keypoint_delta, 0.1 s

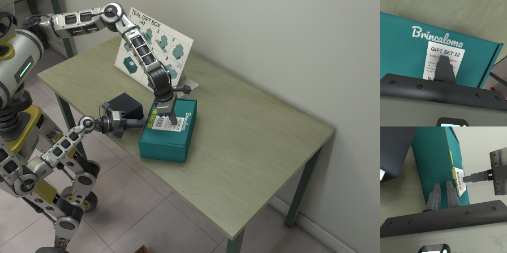R -197 967 974, 92 28 27, 30 -95 -5, 14. L -67 932 958, 23 97 -4, -16 0 -99, 0. Base. Camera 1818, 0 71 71, 100 1 0

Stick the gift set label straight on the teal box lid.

R503500500499505499502497499 L464506507494502496496502505 B500500500
